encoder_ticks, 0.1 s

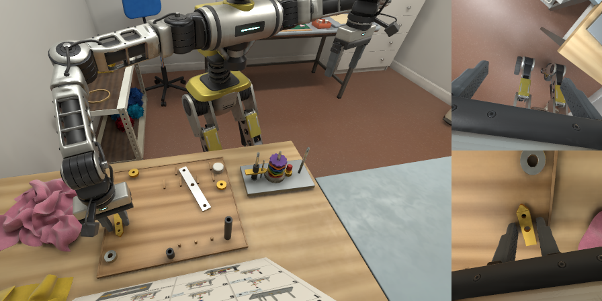R joints 88 85 -107 78 -86 71 1, 359 -577 19, 0 0 -100, -15 -99 0, 29. L joints 112 49 -88 116 111 -100 69, 362 178 256, 0 0 -100, 0 -100 0, 110. Torso joints 355. Base. Camera 741 -510 571, -59 40 -71, 54 84 2
3046,3021,826,2933,1070,2854,2054,29,3320,2609,1047,3370,3313,910,2835,110,355,0,0,2048

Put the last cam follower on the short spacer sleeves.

3046,3020,827,2933,1070,2854,2054,0,3320,2609,1047,3370,3313,910,2834,110,355,0,0,2048
